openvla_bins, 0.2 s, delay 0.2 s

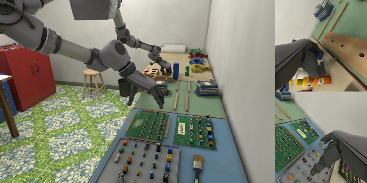R 28 44 692, 2 92 39, 100 -1 -2, 96, tips 15 -12 123, 26 105 124, 5 106 125, -16 106 122, -40 102 103. L 261 -145 1585, 25 79 56, -85 -11 52, 8, tips 16 -30 108, 22 -61 109, 5 -43 74, -11 -40 66, -27 -38 59. Base. Camera 1316, -2 -92 -40

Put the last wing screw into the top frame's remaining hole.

128 128 128 128 128 128 255 128 128 128 128 128 128 128 128 128 128 128 128 128 128 128 128 129 128 128 128 128 21 128 128 128 128 128 128 128 128 128 128 128 128 128 128 128 128 128 128
